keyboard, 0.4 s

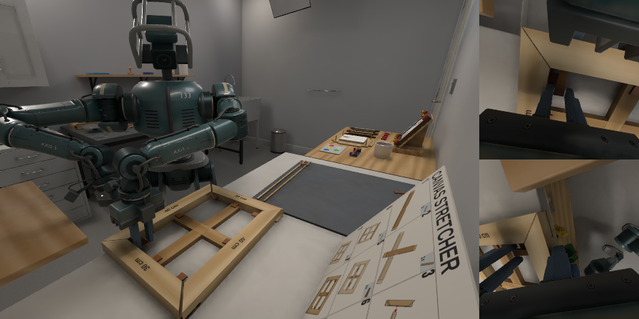R -319 398 518, 29 93 -21, -76 36 55, 0. L -242 389 458, -2 100 1, 61 1 80, 21. Base. Camera 422, 0 35 94, 100 0 0

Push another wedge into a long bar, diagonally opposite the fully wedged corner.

R> a2 f1 w1 e1 L> d17 f1 s13 q1 l1 z12
